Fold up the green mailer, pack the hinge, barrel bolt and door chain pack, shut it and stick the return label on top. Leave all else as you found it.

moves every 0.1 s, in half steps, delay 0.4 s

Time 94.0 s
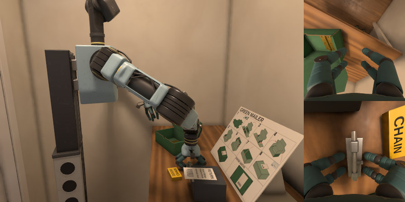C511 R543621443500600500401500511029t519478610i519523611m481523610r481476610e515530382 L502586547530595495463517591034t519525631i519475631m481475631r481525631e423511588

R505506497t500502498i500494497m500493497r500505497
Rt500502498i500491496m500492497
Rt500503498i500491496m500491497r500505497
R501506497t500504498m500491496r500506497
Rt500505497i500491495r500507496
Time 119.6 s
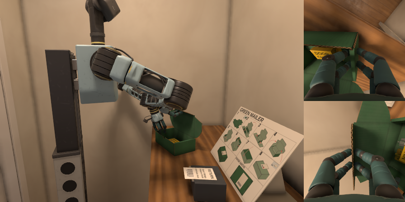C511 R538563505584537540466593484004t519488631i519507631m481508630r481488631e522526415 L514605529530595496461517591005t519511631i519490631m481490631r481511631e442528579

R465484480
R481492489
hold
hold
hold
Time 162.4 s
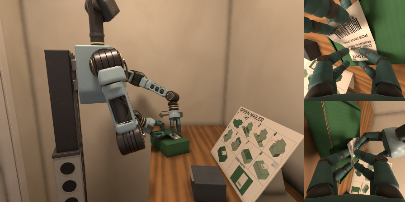C511 R514591494580550533546414520005t518484628i519506626m481506627r481488628e479563400 L533596499505590457505543590020t519518631i519481631m481481631r481519631e472520564

R467500486i500501501
R456498481i500501501 Lt499513503
R448492477 Lt499514503r500505501
R446488476m500501501e483500485 Lt499515503
R456490481t500501500
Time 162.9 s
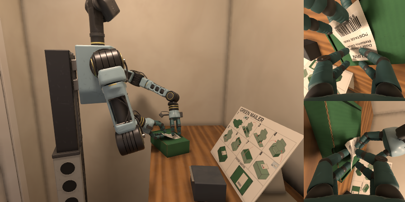C511 R512591494580550533546413520012t518481631i519510629m481510630r481484631e478563400 L533596499504590457505543590020t519518631i519481631m481481631r481519631e472520565

Lt498516503
Rt500497500i500510501m500510501r500496500 Lr500504501
Rt500495500i500511501m500511501r500492501 Lr500503501
Rm500510500r500491501
Rr500493500
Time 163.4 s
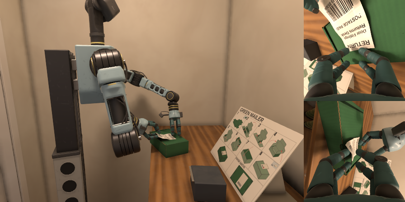C511 R503590490580550533546414520012t518483631i519511630m481511631r481484631e474564397 L533596499505590457505543590021t519518631i519481631m481481631r481520631e472520564

Rr500495500 Lr500502501
Ri500501500 L500500500500500500500
Rr500499500
Lr500501500
Rr500501500 Lt500512502r500498499
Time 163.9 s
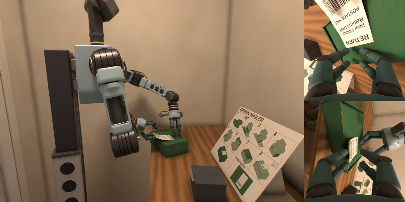C511 R502590489580550533546414520027t518478631i519521631m481521631r481476631e474564397 L533596499505590457505543590022t518519631i519481631m481481631r481520631e472520564

Rr500502500
R504502502r500503500 L499508503t500510502
R522506512r500503500 L501516504499500496500
R532506515502500499500 L499522506t500509502r500499500
R508500504r500502500
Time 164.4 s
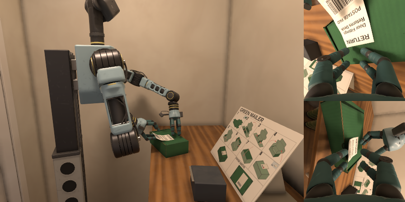C511 R502590489580550533546414520028t518478631i519522631m481522631r481475631e474564397 L533595498504590457504543590025t518522632i519481631m481481631r481521632e473520564

R481494493 Lt500511502
R475494490
Rr500498500
Lt500514503
Lt500515503
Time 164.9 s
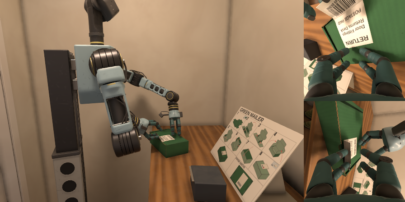C511 R505590491580550533546413519028t518478631i519522631m481522631r481480631e474564397 L533596499505590457505543590020t519517631i519481631m481481631r481519631e472520564

Lt500515504
Rt500503500i500497500m500498500 Lt500516504r500502501
Rt500505500i500495500m500495500
Ri500495500 Lt500517504
Rt500505500i500495500m500495500
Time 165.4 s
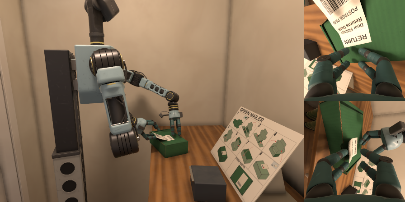C511 R502590490580550533546413519028t518478631i519522631m481522631r481478631e474564397 L533596499505590457505543590020t519517630i519481631m481481631r481518631e472521564

Rt500505500i500495500m500495500 Lt500517504
Rt500505500i500495500m500495500 Lr500502500
Rt501500500i500495500m500495500 Lt500518504
Ri500495500m500495500
Ri500495500m500495500 Lr500502501
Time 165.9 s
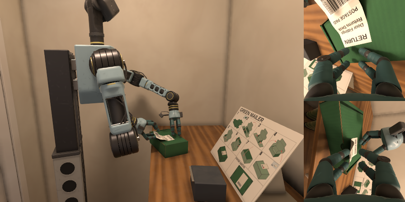C511 R502590490580550533546413519017t518483631i519516631m481517631r481478631e474564397 L533596499505590457505543590020t519517630i519481631m481481631r481518631e472520564

Ri500495500m500495500 Lt499519504
Ri500495500m500495500
Ri500495500m500495500
Rt499504499i500496498m500497499r500504499
Rt499507498i500493496m500493497r500509498 Lt500519504
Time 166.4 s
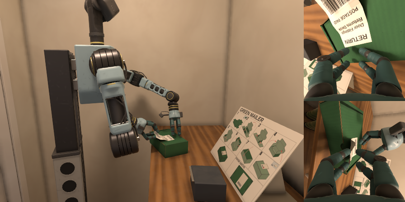C511 R502590489580550533546413519009t519484631i519509631m481510631r481478631e474564397 L533596499505590457505543590021t519518631i519481631m481481631r481519631e472520564

Ri500494496m500494496
Rt500506498i500494497m500494497r500508498
Lr500501500
Ri500496499 Lt500520504
hold
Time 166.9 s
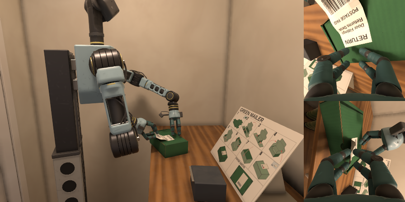C511 R502590489580550533546413519000t518487631i519503630m481504630r481481630e474564397 L533596499505590457505543590021t518518631i519481631m481481631r481519631e472520564

Rr500502500 Lr500500499
Ri500496498
Lr500499500
Lt499520503
R503502501
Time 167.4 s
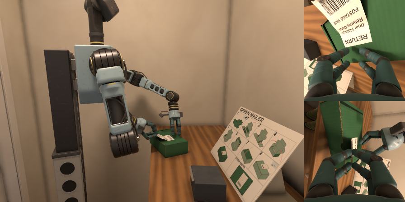C511 R502590489580550533546413519000t518489630i519501629m481500628r481486629e473564397 L533596499505590457505543590021t519518631i519481631m481481631r481520631e472520564

hold
Lt500521503
Rr500502499
Ri500497499
hold
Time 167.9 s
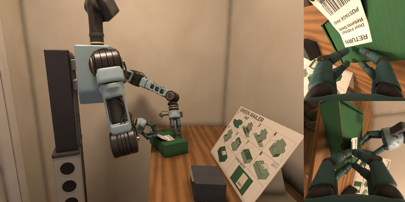C511 R502590489580550533546413519000t518489630i519500629m481500628r481487630e474564397 L533596499505590457505543590021t518518631i519481631m481481631r481519631e472520564

hold
R507490503497502507500
R515480504495502511500 Lt499521502
R523470509492502517500
R527466508491500523500t500503499
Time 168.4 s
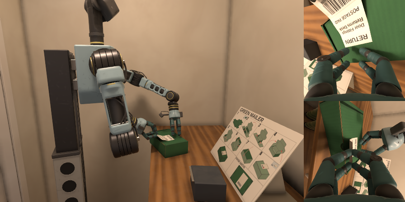C511 R502590489580550533546413519000t518489630i519500629m481500628r481486630e474564397 L533596499505590457505543590021t519519631i519481631m481481631r481519631e472520564

R530466509489500527500e519498528
R530468509489500527500e521498532 Lt500521503
R524474508492500520500
R516478506494500513500i500498499
R511480505
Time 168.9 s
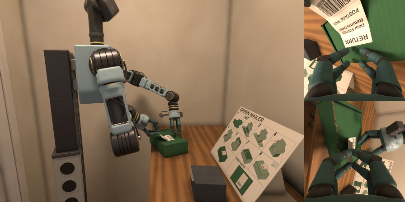C511 R506585491574560530555420522000t518489630i519500629m481500628r481486630e475564400 L533596499505590457505543590022t518519630i519481631m481481631r481519631e472520564

R508482504
R508484504r500503499 Lt500521504
R509484503t500503499i500498499
R509484503 L498518501
R508482502i500498500m500498500r500504499
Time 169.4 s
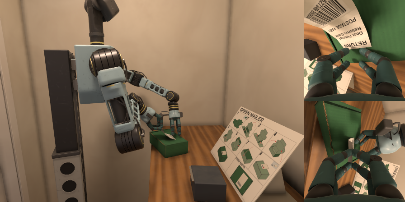C511 R510580492567569527564428526000t518490630i519500628m481500628r481486629e478564405 L533596499505590457505543590022t519519630i519481631m481481631r481519631e472520564

R508484502502500496500m500497499
R508484502504500492500
R509486503506500487500t500503499
R508486504506500484500r500505498
R507490503506500487500i500497499r500504499 Lt499521504
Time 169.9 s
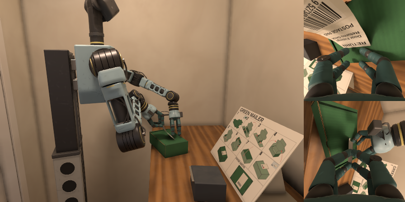C511 R511576493567569527564428526000t518491630i519498628m481500628r481487629e479563406 L533596499505590457505543590022t519519631i519481631m481481631r481519631e472520564

Rm500497499
Rt500504499
hold
Rt500505498
Rt500506498m500497499
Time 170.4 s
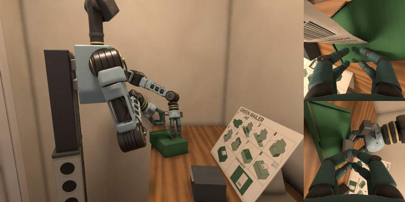C511 R513573493573562530557421523000t518490630i519500629m481500628r481487630e480563405 L533596499505590457505543590022t519519631i519481631m481481631r481519631e472520564

L500500500500500500500
Lt500522503
L501502502
Lt500518502
Rt500505498 Lt500516501
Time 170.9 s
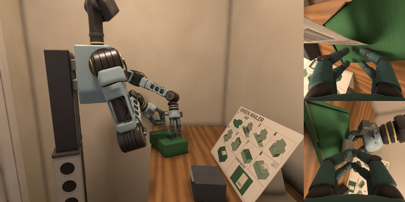C511 R513573493573561530557421523000t518489631i519501630m481499628r481487630e480563405 L533596499505590457505543590022t518519631i519481631m481481631r481519631e472520564

Rt500503498i500497498m500499500r500502499 Lt499514501
Rt500502499i500499499m500501501r500501500 Lt499513501
Rm500501500r500501499 Lt499512501
Rt500504499i500496498m500498499r500503499 Lt500511501
R500496500t500505498i500494497m500496498r500505498 L503496505t500510501
